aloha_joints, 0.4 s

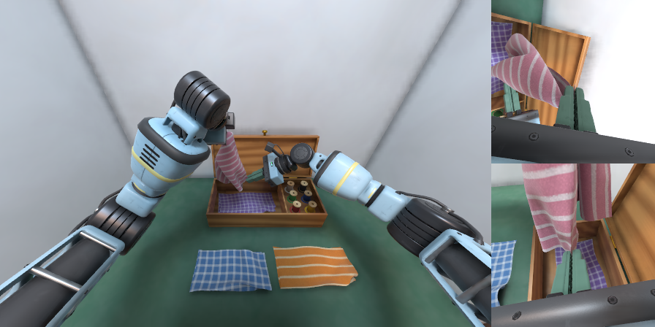R joints 84 25 -68 70 109 -55 -68, 602 -17 184, 10 81 -57, 99 0 17, 2. L joints 82 5 -38 101 14 -110 130, 597 70 385, 76 -1 -65, 65 -1 76, 2. Torso joints 475. Base. Head 0 38. Camera 152 0 608, 79 0 -62, 0 -100 0
[1.425, 0.080, -0.655, 1.768, 0.241, -1.916, 2.274, 0.02, 1.462, 0.429, -1.194, 1.215, 1.901, -0.956, -1.183, 0.01, 0.475, 0.000, 0.000, 0.000, -0.002, 0.663]

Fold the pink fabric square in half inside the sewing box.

[1.426, 0.080, -0.655, 1.768, 0.241, -1.916, 2.274, 0.00, 1.462, 0.429, -1.194, 1.215, 1.901, -0.957, -1.182, 0.00, 0.475, 0.000, 0.000, -0.001, -0.004, 0.663]
